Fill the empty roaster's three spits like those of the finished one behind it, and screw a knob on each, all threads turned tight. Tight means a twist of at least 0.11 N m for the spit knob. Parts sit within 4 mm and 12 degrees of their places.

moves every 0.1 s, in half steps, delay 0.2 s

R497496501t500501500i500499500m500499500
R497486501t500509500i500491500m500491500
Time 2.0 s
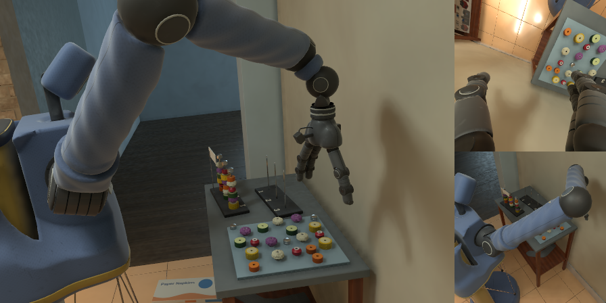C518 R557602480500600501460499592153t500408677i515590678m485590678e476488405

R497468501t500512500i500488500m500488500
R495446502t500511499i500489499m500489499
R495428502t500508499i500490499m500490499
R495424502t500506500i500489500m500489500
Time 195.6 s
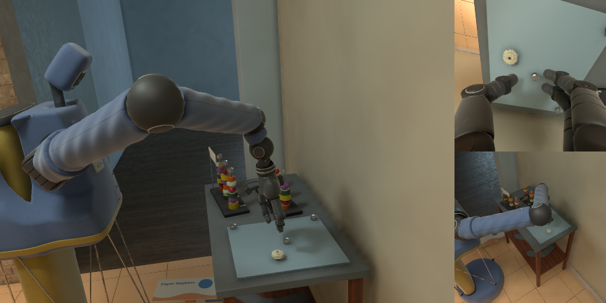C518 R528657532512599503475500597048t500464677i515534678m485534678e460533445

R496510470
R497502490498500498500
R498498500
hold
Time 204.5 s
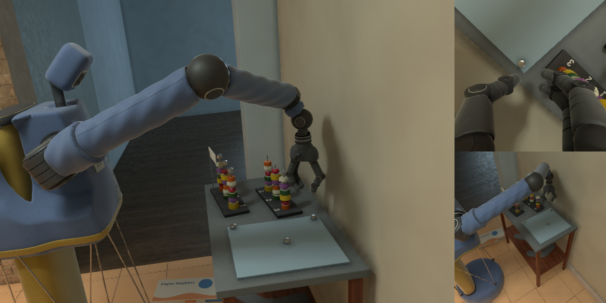C518 R565652584502600502422501563038t500469676i515530678m485529678e485528509

R517536485498480502500e518548507
R509520491498488500500
R502508496
hold
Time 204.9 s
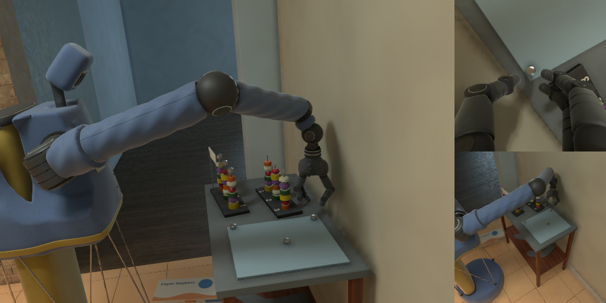C518 R570663579500600501412500548038t500469676i515530678m485529678e490540509

hold
hold
hold
R498518502
R498538500
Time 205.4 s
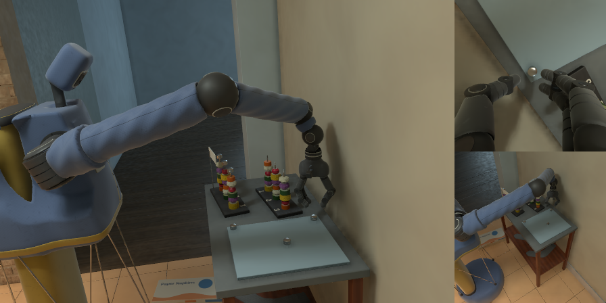C518 R571664579500600500412500547038t500469676i515530678m485529678e490540509

R498548500
R498548500500498500500t500503500i500496500m500496500
R498538500t500511500i500488500m500489500
R498522502t500511500m500489500
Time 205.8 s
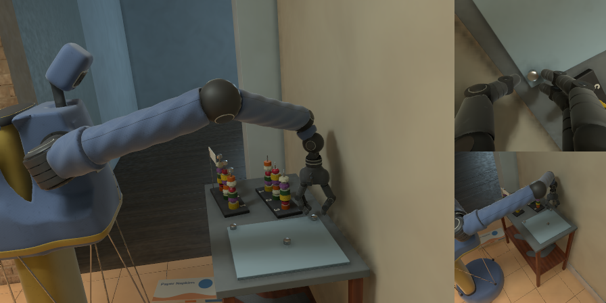C518 R570672578500600500412500547037t500469676i515530678m485529678e492545509

R498510502t500502500i500498500m500499500
Rt500505498i500496498m500496498
Rt500511496i500492497m500491497
Rt500514495i500489497m500489497
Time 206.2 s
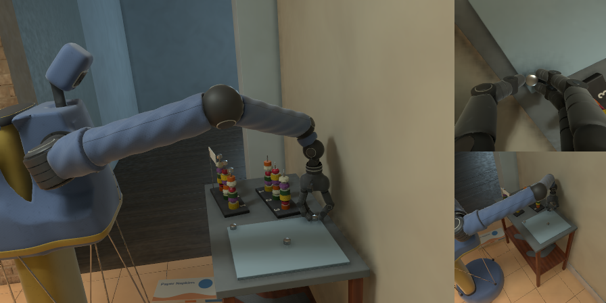C518 R571677578500600500411500546020t500478676i515520678m485520678e493549509

hold
hold
hold
R498474502
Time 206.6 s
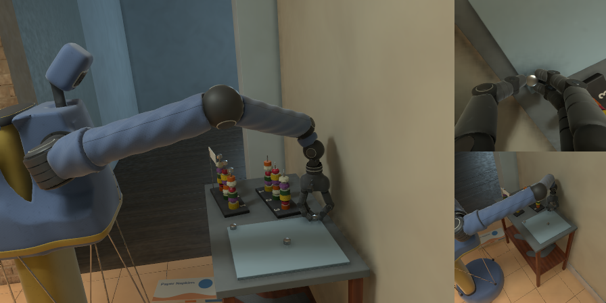C518 R571678578500600500411500546013t500482675i515518677m485517677e493549509

R496448506e495474512
R493428516500498500500e491460517
R492418528500492500500
R489414545500484500500
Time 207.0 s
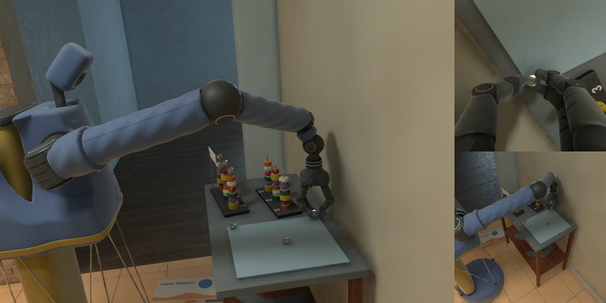C518 R570671579500600500411500546013t500482675i515518677m485517677e492546509

R488414557498478500500
R486416561498476500500
R485416565500476500500
R482418565500476502500
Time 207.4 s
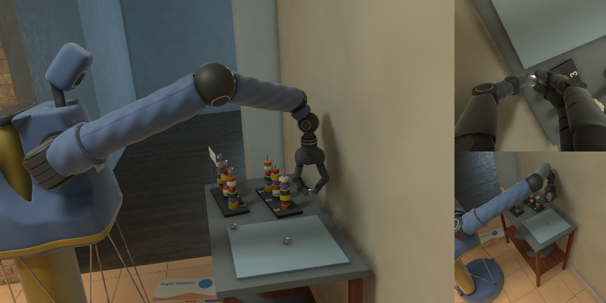C518 R568652589501600500406501534013t500482675i515518677m485517677e489534516

R477424569500476502500e483460567
R473432578500476500500e481462567
R464442584500476500500e482470565
R458458585500474500500
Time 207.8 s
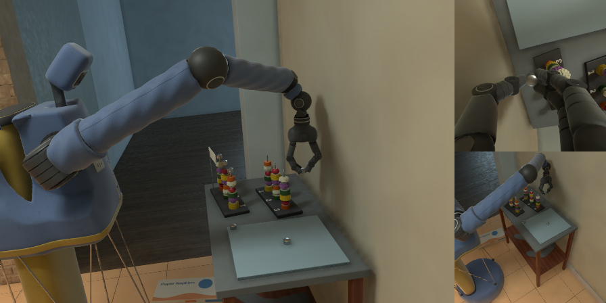C518 R564635604500600500401500516013t500482675i515518677m485517677e484524527

R454468587500474500500
R448482589500476500500
R444490588500476500500
R442496586500476500500
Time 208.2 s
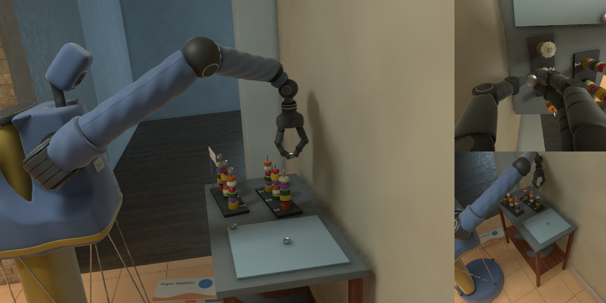C518 R555627623500600500400500496013t500482675i515518677m485517677e480517540

R440498588500476500500
R444498582500478500500
R451498577500480500500e486500555
R458504563500484500500e489502547
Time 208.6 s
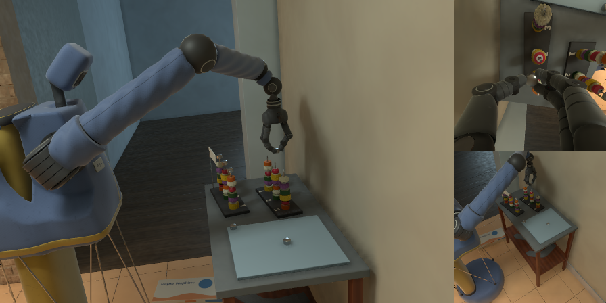C518 R542626642501600500403500477013t500482675i515518677m485517677e477515552

R469512546500488500500e496510536
R482518525502494502500e505518518
R491520509502498502500
R498512502
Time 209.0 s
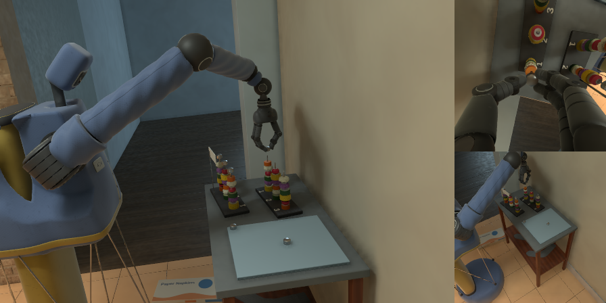C518 R534629654500600499406500467013t500482675i515518677m485517677e474514562

hold
hold
R496496502
hold
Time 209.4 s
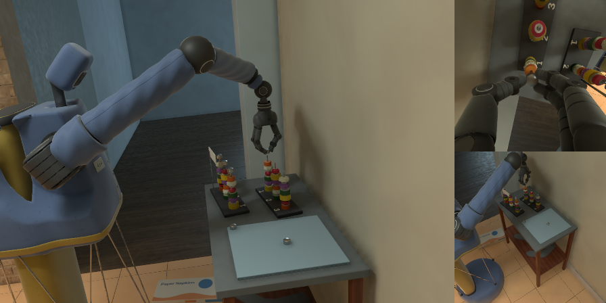C518 R534631655500600500406500466013t500482675i515518677m485517677e475516562

hold
R498506502
R498514504
R498516504
R498512502t500510497i500491497
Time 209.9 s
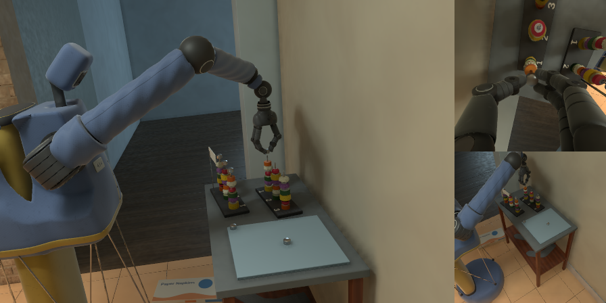C518 R534632655500600500406500466013t500482675i515518677m485517677e475517562

R496508502
R496506502
R496506502
hold
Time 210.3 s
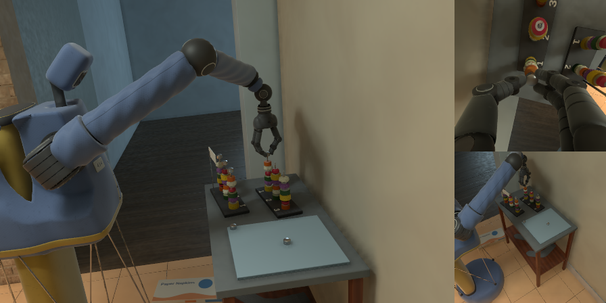C518 R534635655500600500406500467013t500481676i515517677m485516677e476518562

hold
R496504502500544500500
R496504502500588498500
R496504502500602500500
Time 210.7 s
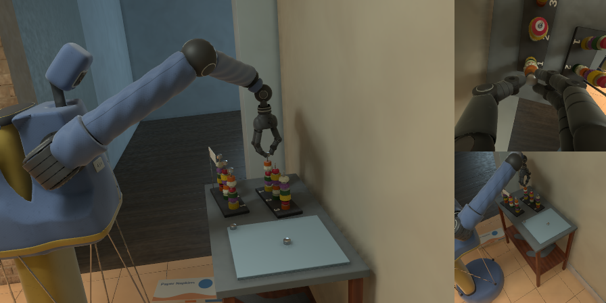C518 R534635655500600500404500471013t500481676i515517677m485516677e476519562

R496504502500604500500e522542496
R494504502500602500500
R494504502500600500500
R494504502500600500500
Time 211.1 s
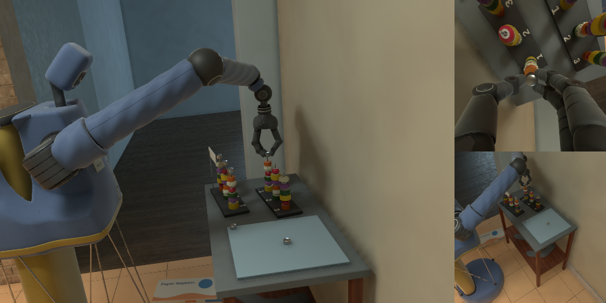C518 R534635655500600500411500546013t500481676i515517677m485515676e481526559

R494504502500598500500e516538499
R494504504500598500500
R494504504500600500500
R494504504500600500500
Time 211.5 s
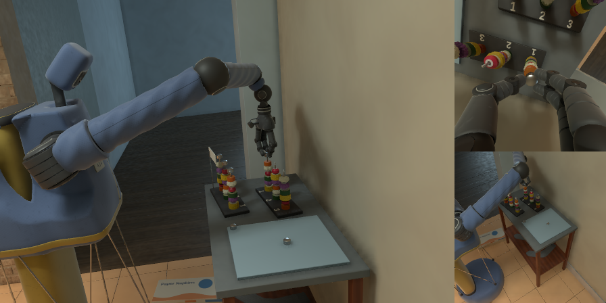C518 R534635654500600500467500594013t500481676i515516677m485515676e485533557

R494504504500598500500e508526503
R494504504500594498500t500512495m500495499e504514504
R494504504500594498500
R494504506502594500500
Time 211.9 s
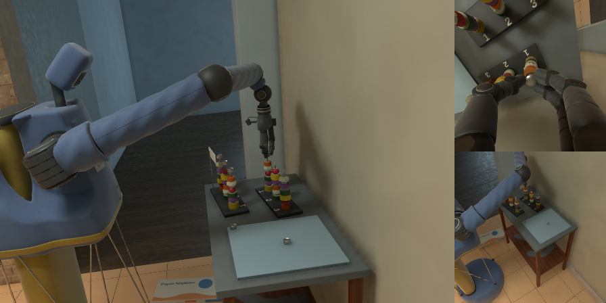C518 R534635654500600500540500592013t500481676i515516677m485515676e487539556

R496504506502596500500
R496504506500596500500
R496502506500578500500e495494510
R496496504500542498500
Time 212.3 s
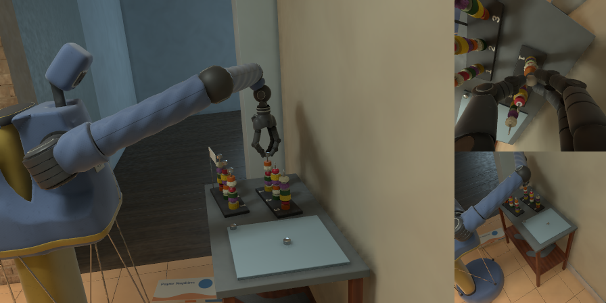C518 R533635655500600500591500542013t500481676i515517677m485516677e488540556

R496494504e496490506
R498494504500502500500e495492508
hold
hold
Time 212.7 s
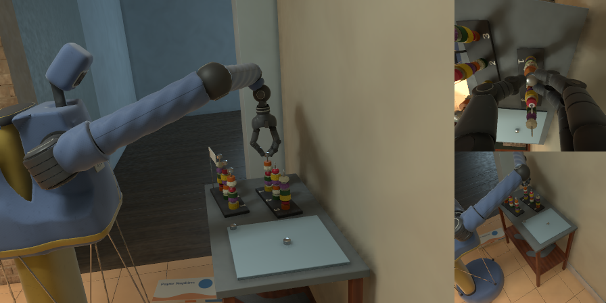C518 R533635655500600500599500516013t500482676i515517677m485516677e487537556

R498494504500502500500t500507498i500495498m500496499e498500506
R498496504500504500500t500501500i500499500m500499500e495494508
R496500502t500499500i500501500m500501500e498498504
R496504500500490500500t500498500i500503500m500503500e500502502
R496506500500454500500t500497500i500504500m500504500e498496504
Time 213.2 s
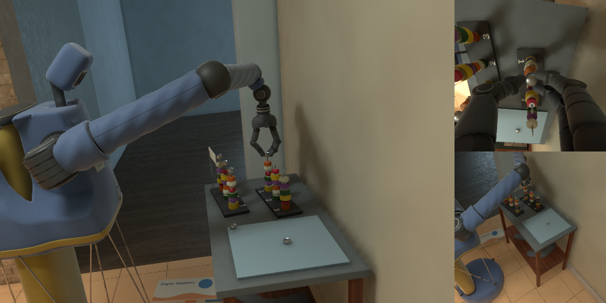C518 R533635655500600500599500514014t500481676i515517677m485517677e486536557

R498504500500420502500t500495500i500505500m500506500
R498498500500406502500i500505500m500506500e487476509
R498496500500404500500t500497500i500503500m500505500
R498496500500402500500m500502500
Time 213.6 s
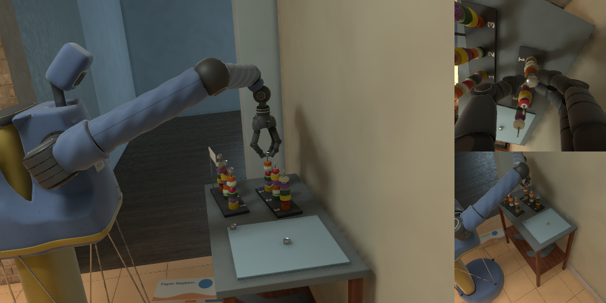C518 R533636655500600500589500546022t500477676i515522678m485521678e485533557

R500496500500400500500e483470515
R502498500500400500500t500499500
R500496500498398500500
R500498500498398500500e478470523
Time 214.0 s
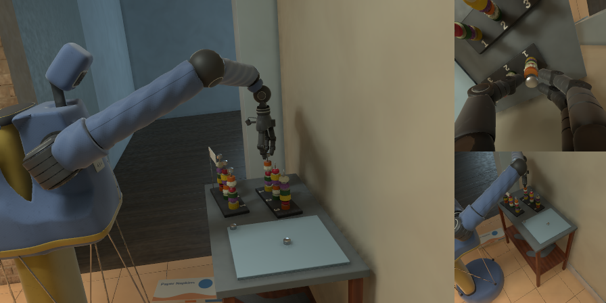C518 R533636654500600500533500594028t500474676i515525678m485525678e481526558

R500496502500396500500
R500496502500394502500e474468524
R500498502500394502500
R500496504500392500500
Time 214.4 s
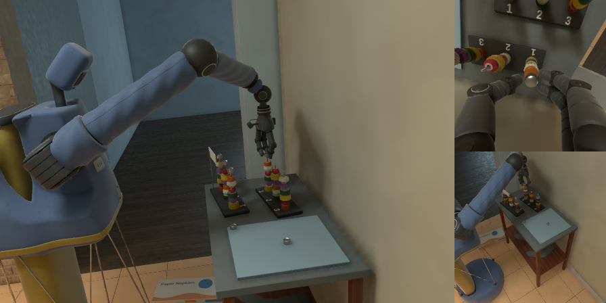C518 R534636654500600500455500589029t500474676i515525678m485525678e476518561

R500496504500394498500e468468530
R498496504500394500500
R498496504500394500500
R500496504500394500500
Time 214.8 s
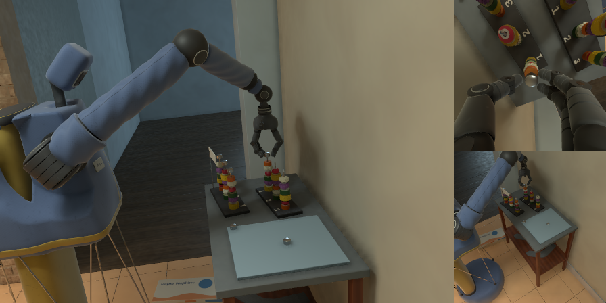C518 R534636655500600500404500527029t500474676i515525678m485525678e469509567

R498498502500392500500e468476534
R498496502500392500500
R496496504500394500500
R496498504500398500500
